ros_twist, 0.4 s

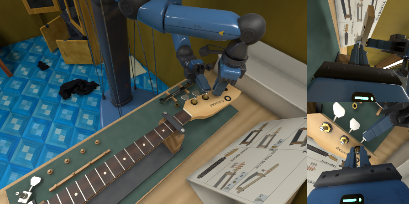R 553 6 166, 0 0 -100, -59 81 0, 16. L 507 18 124, 90 -44 0, 0 0 100, 4. Base. Camera 697 -456 605, -44 44 -78, 66 75 6

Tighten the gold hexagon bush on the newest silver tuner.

right_twist: {linear: {x: 0.001, y: -0.001, z: 0.000}, angular: {x: 0.01, y: 0.00, z: -2.09}}
right_gripper: {position: 0.000}
left_twist: {linear: {x: 0.000, y: 0.000, z: 0.000}, angular: {x: 0.00, y: 0.00, z: 0.00}}
left_gripper: {position: 0.000}
cmd_vel: {linear: {x: 0.000, y: 0.000}, angular: {z: 0.000}}
